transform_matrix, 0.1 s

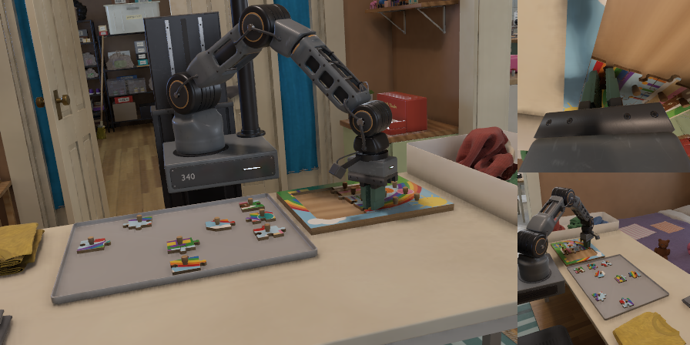R 494 341 29, 0 0 -100, -84 -54 0, 11. Base. Camera 1554 -85 424, -95 16 -26, 19 98 -9
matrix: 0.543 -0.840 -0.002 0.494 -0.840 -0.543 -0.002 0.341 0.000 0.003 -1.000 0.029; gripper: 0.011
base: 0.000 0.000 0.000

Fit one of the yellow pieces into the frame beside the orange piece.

matrix: 0.542 -0.840 -0.002 0.494 -0.840 -0.542 -0.002 0.341 0.000 0.003 -1.000 0.029; gripper: 0.027
